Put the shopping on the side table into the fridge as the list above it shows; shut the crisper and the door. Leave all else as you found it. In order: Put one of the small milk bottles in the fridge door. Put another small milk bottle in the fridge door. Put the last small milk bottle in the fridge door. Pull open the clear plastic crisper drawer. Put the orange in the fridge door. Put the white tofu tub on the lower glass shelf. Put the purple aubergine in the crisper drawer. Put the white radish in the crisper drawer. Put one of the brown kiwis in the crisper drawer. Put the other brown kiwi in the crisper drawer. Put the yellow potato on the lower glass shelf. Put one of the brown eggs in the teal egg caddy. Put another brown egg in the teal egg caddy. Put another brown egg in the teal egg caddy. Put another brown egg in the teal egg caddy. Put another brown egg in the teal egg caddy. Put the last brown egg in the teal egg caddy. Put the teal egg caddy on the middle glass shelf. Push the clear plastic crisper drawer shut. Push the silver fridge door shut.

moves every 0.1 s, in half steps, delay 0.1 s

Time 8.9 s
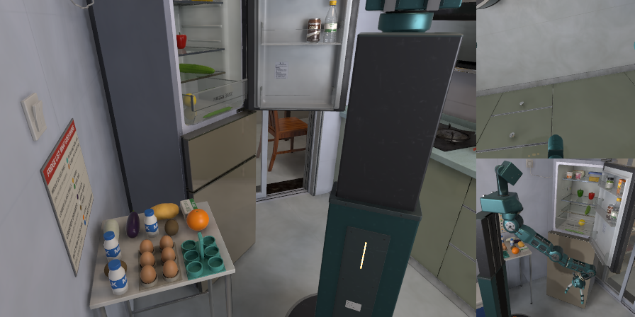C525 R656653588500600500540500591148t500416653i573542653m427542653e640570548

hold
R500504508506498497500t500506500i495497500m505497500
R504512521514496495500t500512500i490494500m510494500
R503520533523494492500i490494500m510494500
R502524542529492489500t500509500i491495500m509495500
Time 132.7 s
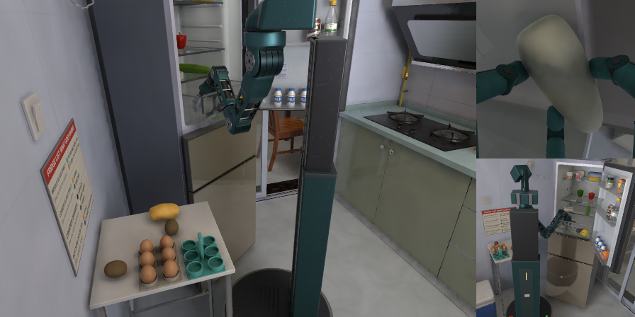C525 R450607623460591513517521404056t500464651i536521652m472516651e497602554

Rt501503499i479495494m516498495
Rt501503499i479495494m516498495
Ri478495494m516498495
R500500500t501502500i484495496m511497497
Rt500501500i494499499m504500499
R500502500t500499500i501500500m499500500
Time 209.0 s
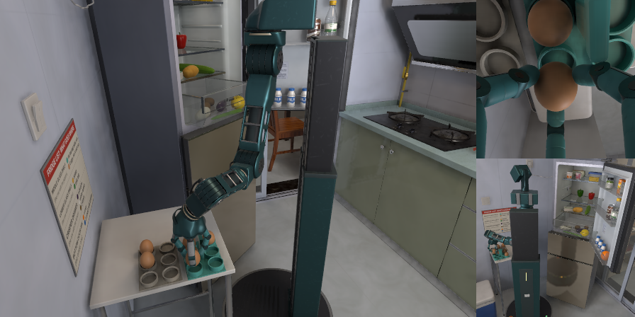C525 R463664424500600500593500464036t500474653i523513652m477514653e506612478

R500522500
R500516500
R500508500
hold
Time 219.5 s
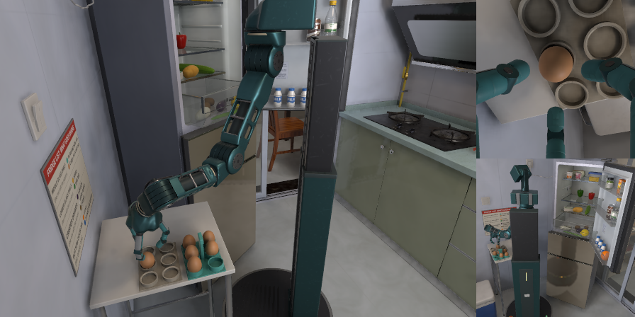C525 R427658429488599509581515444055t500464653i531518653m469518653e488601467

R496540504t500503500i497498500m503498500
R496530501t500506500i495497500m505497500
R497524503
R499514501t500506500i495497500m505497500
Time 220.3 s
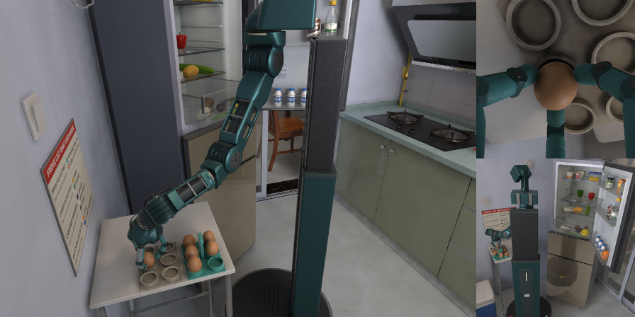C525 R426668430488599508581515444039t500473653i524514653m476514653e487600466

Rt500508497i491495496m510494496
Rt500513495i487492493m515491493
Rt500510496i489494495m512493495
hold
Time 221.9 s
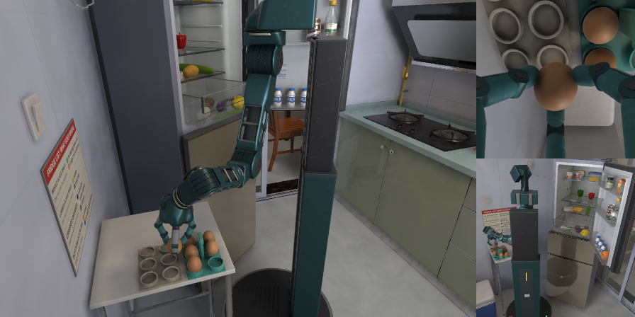C525 R453649424484599502593516467035t500474652i522513652m477513652e505611475

R596524514501470499500
R579542522503476497500
R560552526504480496500
R538554519504486496500
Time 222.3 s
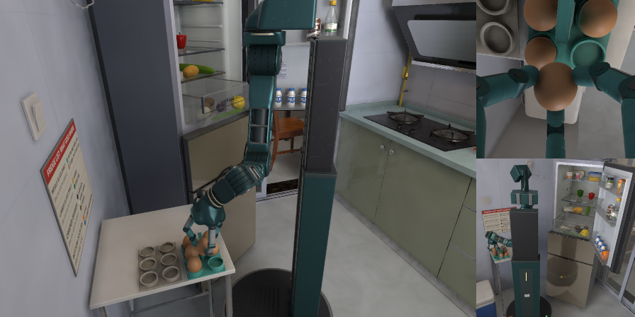C525 R473653426484599499598516488035t500474652i522513652m477513652e514616487

R521550513504492499500t500508497i490494496m511493495
R508540506
R503532503
R500524500t500509497
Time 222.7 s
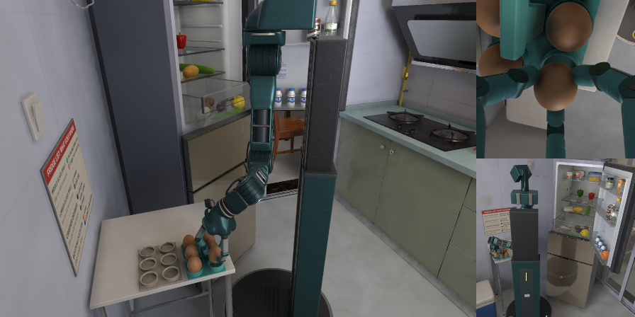C525 R479664430485599501599515496036t500474652i522513652m477513652e517617493

R500518500
hold
hold
hold
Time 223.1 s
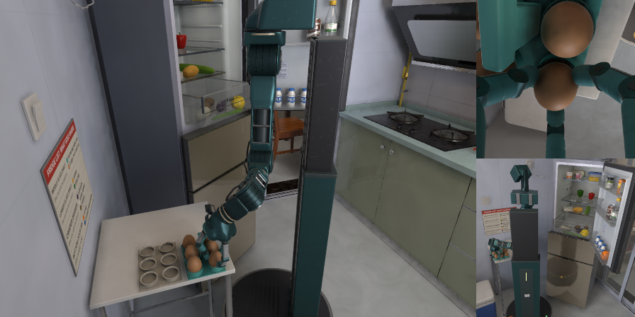C525 R479668429485599501599515495036t500474652i522513652m477513652e517617493

R500502500t500505498i495497498m506496498
Rt500501500i499500500m501500500
Rt500499500i501500500m499500500
Rt500498500i501501500m499501500
Rt500498500i502501500m498501500
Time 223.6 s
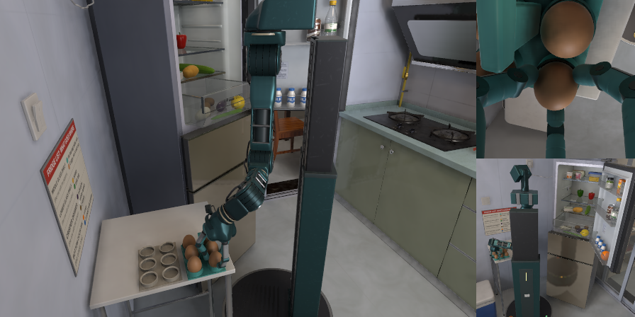C525 R479668429485599501599515495038t500473653i524514652m476514653e517617493

R500496500t500497500i502501500m498501500
R500478500t500495500i505503500m495503500
R501458499500498497500t500495500
R500444497496494493500
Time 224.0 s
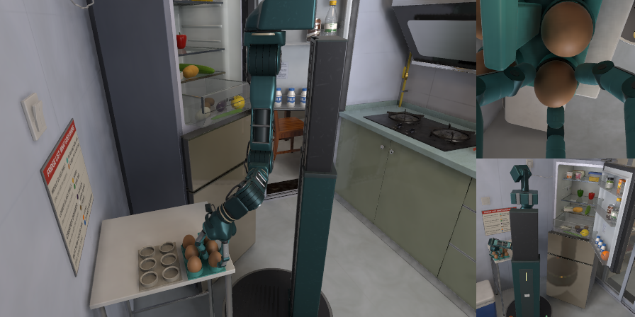C525 R479666430485599501599515495044t500469653i526515653m473515653e517617493

R499440496492492488500t500504500i497498500m504498500
R497450497489486483500t500506500
R494462497485480478500m505497500
R492474500482476478500t500505500i496497500m505497500
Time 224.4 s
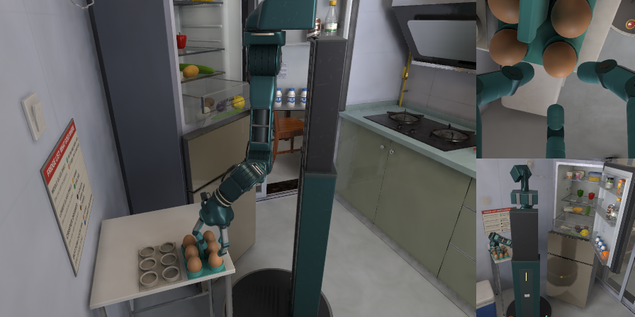C525 R479655428494600495600506502045t500470653i527515653m473516653e516617493

R489480503478476480500t500502499i498499499m503498499
R487486507476478481500t500506498i493496497m508495497
R487490510475478482500t500501500i499499500m502499500
R487492515472480485500t500505499i494497499m506496498
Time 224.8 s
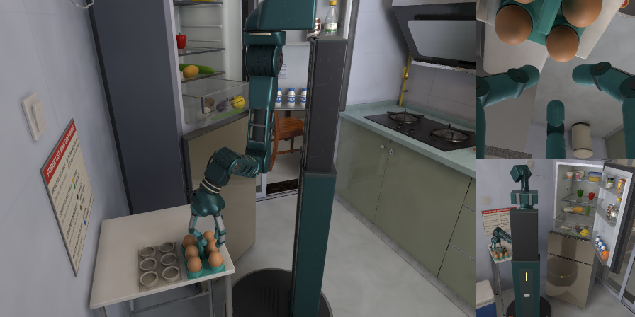C525 R477650428512597480598492519034t500474652i522513652m478513652e515618498

R487492518468482486500t500499501i502501502m498501501
R485492522465486489500i501500501
R484492526465492492500
R479494531463498493500
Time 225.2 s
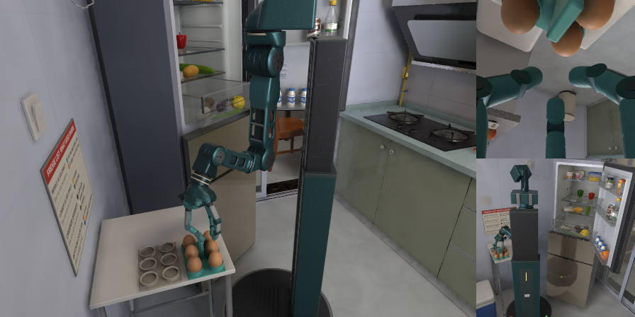C525 R474648432525588461593489535030t500476652i521512652m480511652e518619506

R479496533463502496500
R481496532466508499500
R481496529470512501500
R484498524476512501500
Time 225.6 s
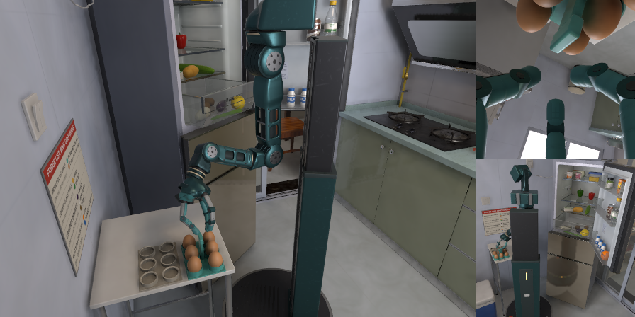C525 R470646438527574439593496535032t500475652i521512652m479512652e526618512

R490498518482510501500
R494498511490506501500
hold
R499500499
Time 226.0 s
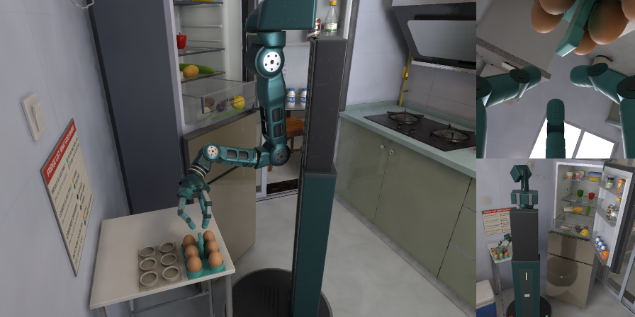C525 R467645442521565427596501529032t500475652i521512652m479512652e532618513

hold
hold
hold
R503522494
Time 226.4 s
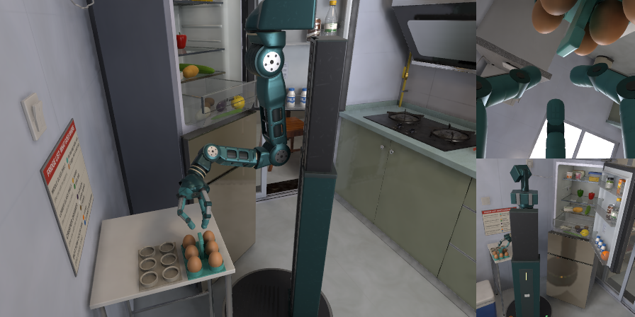C525 R467645442521565427596501529032t500475652i521512652m479512652e532618513

R505544490
R505548490
R502540493
R502530493
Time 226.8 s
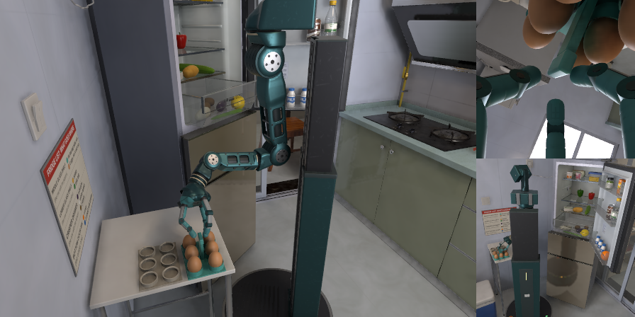C525 R468653440521565427596501529032t500475652i521512652m479512652e533618514

R502522493
R500512497
R500504500
hold
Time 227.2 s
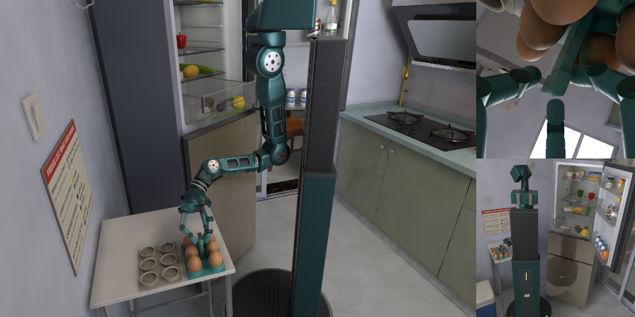C525 R468658439521565427596501529032t500475652i521512652m479512652e532618514

Rt500503500i498499500m502499500
Rt500505500i496498500m504498500
hold
Rt500505500i496498500m504498500
Rt500505500i496498500m504498500
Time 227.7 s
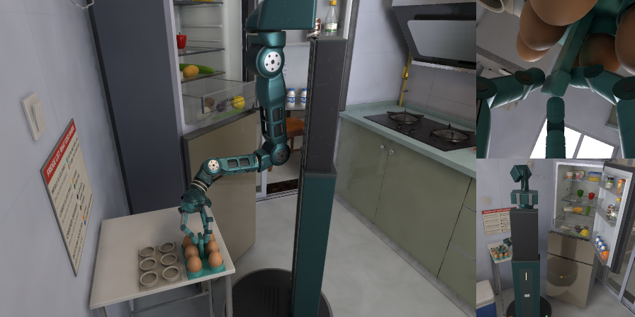C525 R468658439521565427596501529024t500480652i518510652m482510652e532618514

Rt500505500i496498500m504498500
Rt500500499i496497500m504498500
Rt500506497i493496496m507496496
Rt500519490i478487485m522487485
Rt500531481i467481472m533481472
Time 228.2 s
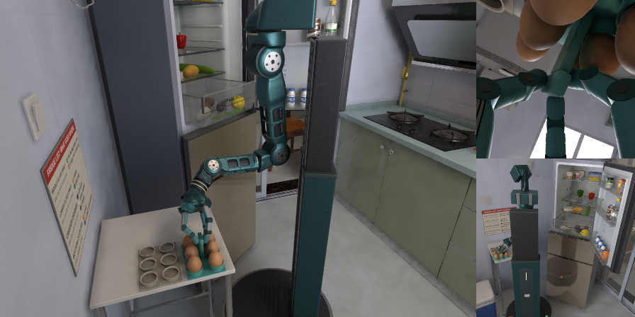C525 R468657439521565427596501529017t500482652i514508653m486508652e532618514

R500498500t500534477i466480469m534480469
R499486501t500535476i471483474m530482474
R500474500t500533477m529482474
R499466499i472482475m528482475
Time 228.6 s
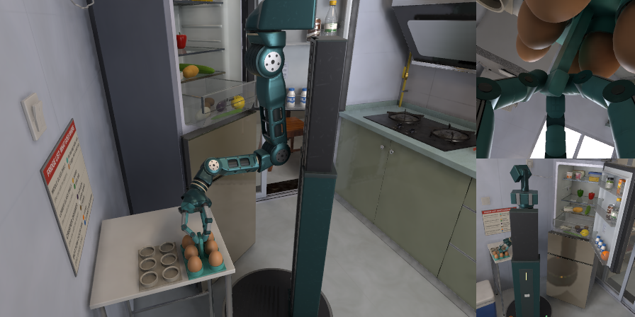C525 R468657439521565427596501529008t500483652i508505649m491505649e533618514

R500462500t500534477i472482475m528482475
R499474501i472482475m527482475
Ri473482475m527482475
Ri473481475m527481475
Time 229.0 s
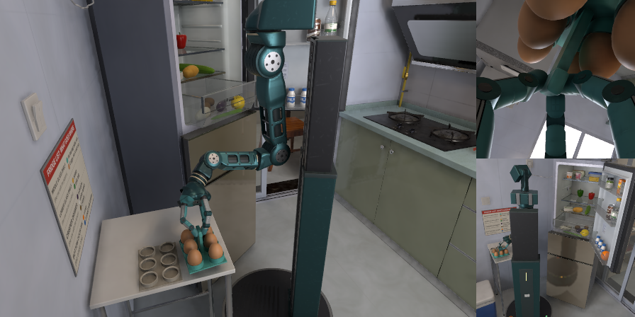C525 R468651439521565427596501529008t500483652i508505649m492505649e532618514

Ri473481475m527481475
R501496501i473481475m527481475
R501488501t500534476i474480475m526480475e500490500
R501472501i474480475m526480475e500474500
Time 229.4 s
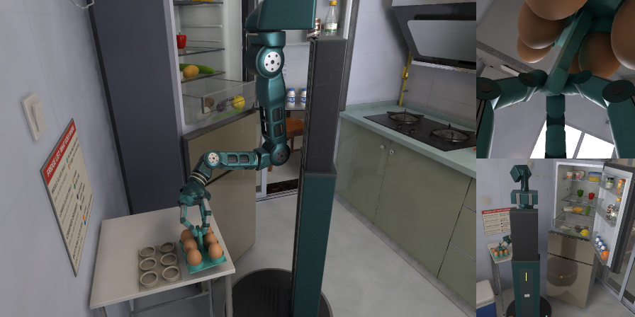C525 R468650439521565427596501529008t500483652i508505649m492505649e532618514

R500456500i474480475m526480475e500462500
R500448500i474480476m526480476e499458499
R500448500i475480476m525479476e499458499
R500454503t500535476i475480476m525479476e500458500
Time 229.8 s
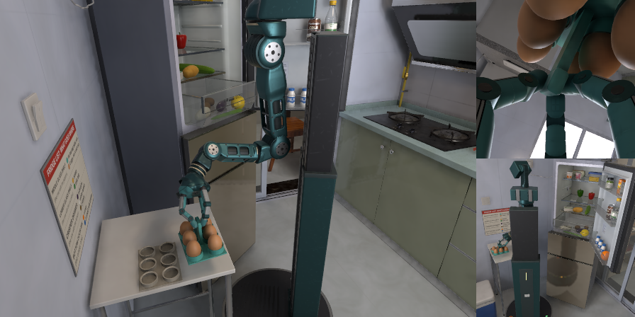C525 R468640439521565427596501529008t500483652i508505649m492505649e532608514

R500458503i475479476m525479476e500458500
R501466501t500535475i475479476m525479476e500458500
R500480500i476479476m524479476e500468500
Ri476479477m524479477
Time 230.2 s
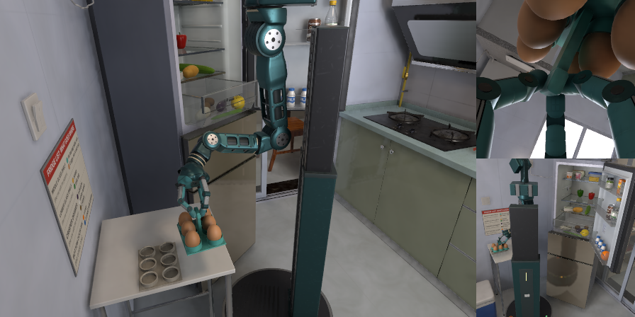C525 R468633439521565427596501529008t500483652i508505649m492505649e532601514

Ri476479477m524479477
Ri477479477m524479477
Ri477479477m523479477
Ri477479478m523478478
R493490510t500535474i477479478m523478477
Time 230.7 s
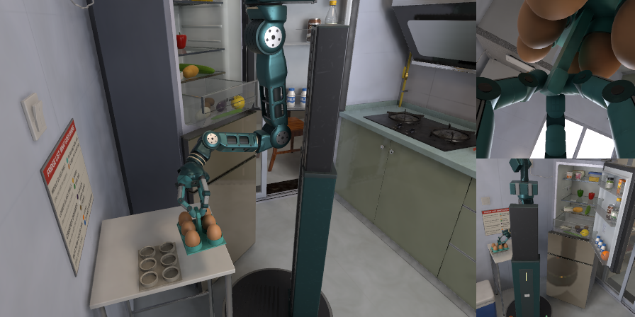C525 R468633439521565427596501529008t500483652i508505649m492505649e532600514

R482480519501500501500i478479478m523478478
R471468533i478479478m522478478
R462460547503502500500i478478479m522478478
R456450561501504499500t500536474i479478479m522478478
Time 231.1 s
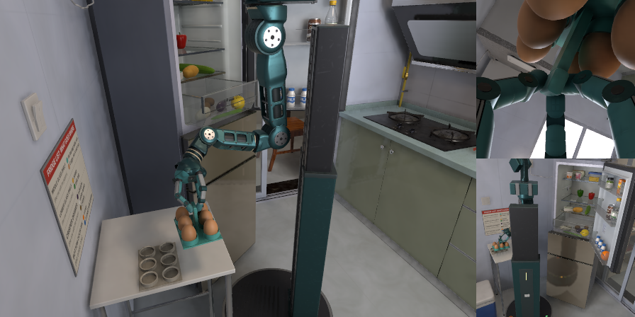C525 R463628444521566427596501529008t500483652i508505649m492505649e530600511

R451440571499504499500i479478479m521478479
R454436577499506499500i479478479m521478479
R458436581499506499500i479478480m521478479
R465436582497506500500i480478480m521477479
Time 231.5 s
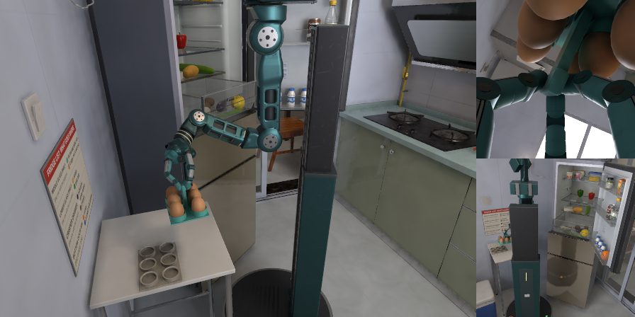C525 R453616459518565426597500524007t500483652i508505649m492505649e520601508

R469436584496506501500i480478480m520477479
R472436587497508503500t500536473i480478480m520477479
R476436588497510503500i481478480m520477480
R483434590497510503500i481478481m520477480
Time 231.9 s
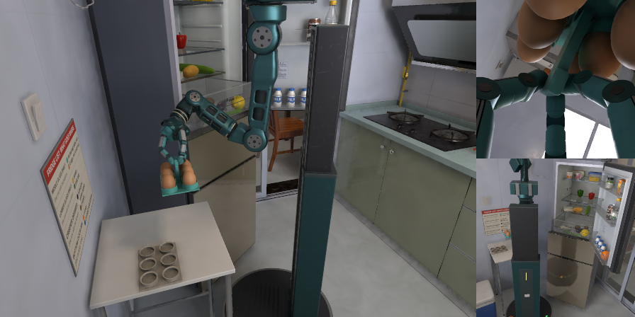C525 R447604475514563424598502520007t500483652i508505649m492505649e512601510

R486436590500512503500i481478481m519477480
R490436592500514503500i481477481m519477480
R493436592498514504500i482477482m519477481
R499438592498516504500i482477482m518477481
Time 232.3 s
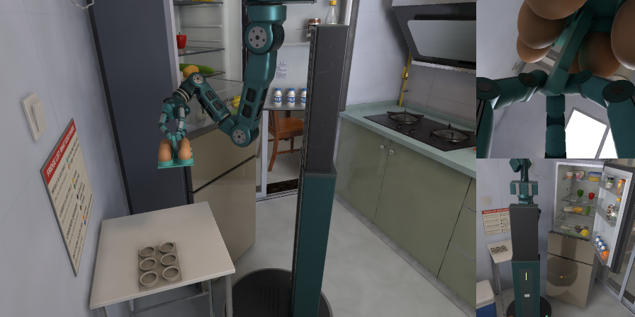C525 R444590495505563422599505510007t500483652i508505649m492505649e502599518

R502438592501520504500i482477482m518477481
R504438592501522504500i483477482m518476481
R509438591500522506500t500537472i483477482m518476481
R513438592501524504500i483477482m517476481
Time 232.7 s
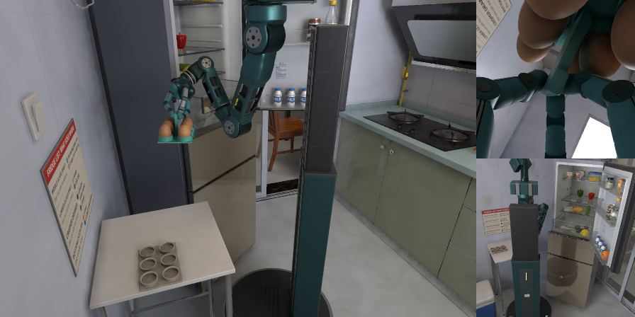C525 R443577515491563423600508496008t500483652i508505649m492505649e496594531

R516438592501526504500i483477482m517476481
R519440590501528504500i484477483m517476482
R523440588503530506500i484476483m517476482
R527442590504530504500i484476483m517476482
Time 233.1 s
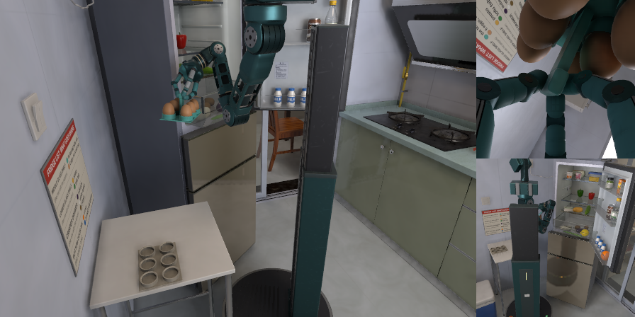C525 R446565535474563427596512476008t500483652i508505649m492505649e495588546

R530444590503532503500i484476483m517476482
R533448590501536501500i484476483m517476482
R537452589501538501500i484476483m516476482
R540456589501538501500i484476483m516476482
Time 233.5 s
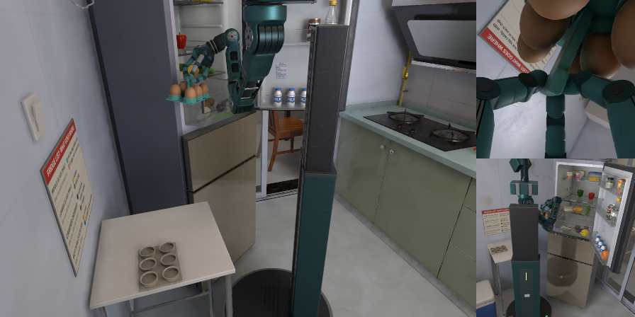C525 R452553556455563437587515453007t500483652i508505649m492505649e501580561

R541460587501538499500t500537471i484476483m516476482
R540462586501538499500i484476483m516476482
R537462583503538500500i484476483m516476482
R535462580501538499500i484476483m516476482
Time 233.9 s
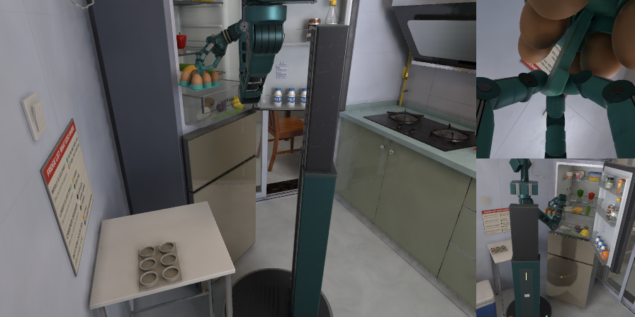C525 R460544575440564452570515431007t500483652i508505649m491505649e510573571

R529462577503538497500i484476483m516476482
R522460576501538499500i484476483m516476482
R515458574500538500500i484477483m516476482
R509456574500538500500i485477483m516476483
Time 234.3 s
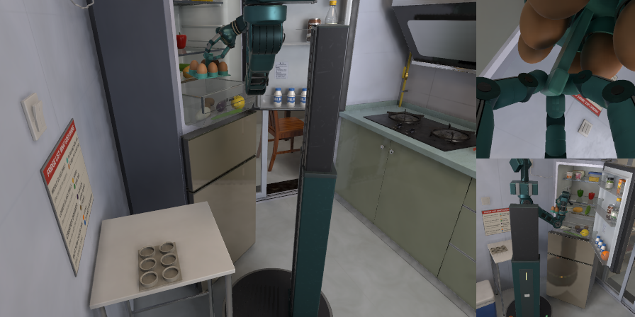C525 R467535596428565474545515412007t500483651i508505649m491505649e517563579

R505454572500538503500i485477484m516476483
R502452572500540503500i485477484m516476483
R498450574498540504500i485477484m516476483
R495450573498538504500i485477484m516476483
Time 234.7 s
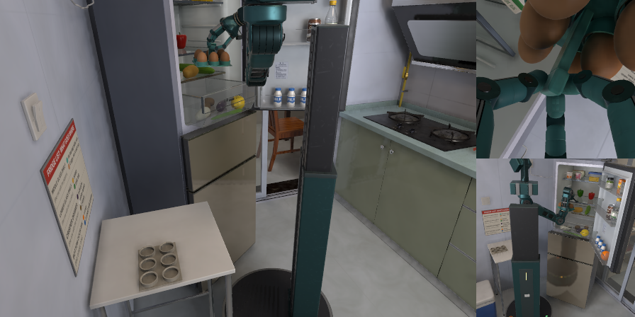C525 R468527611423564493521514403007t500483651i508505649m491505649e516557583

R492452573498538507500i485477484m516476483
R489454573498538507500i485477484m516476483
R485460575496538507500i485477484m516476483
R482466574494538505500i485477484m516476483
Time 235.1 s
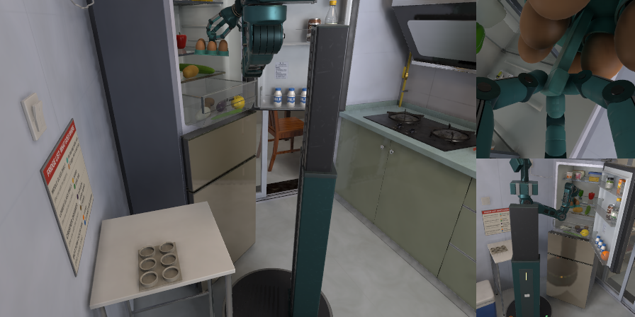C525 R466517628421561513493512401007t500483651i508505649m491505649e512548587

R478472573494538505500i485477484m516476483
R475478573494538505500i485477484m516476483
R471484574493538504500i485477484m516476483
R465490574494538503500i485477484m516476483
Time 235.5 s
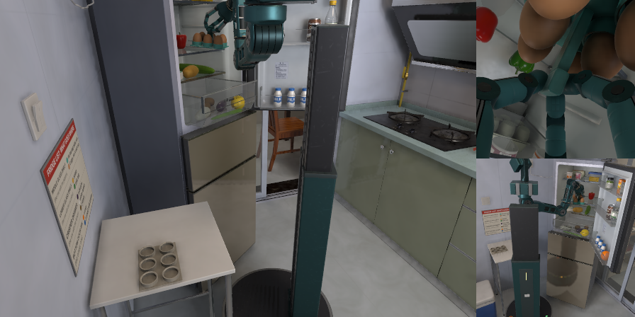C525 R462511645425559531465505406007t500483651i508505649m491505649e504540588

R458492572496540501500i485477484m516476483
R444502566497538500500i485477484m516476483
R430512560497534500500i485477484m516476483
R421518544497524494500i485477484m516476483
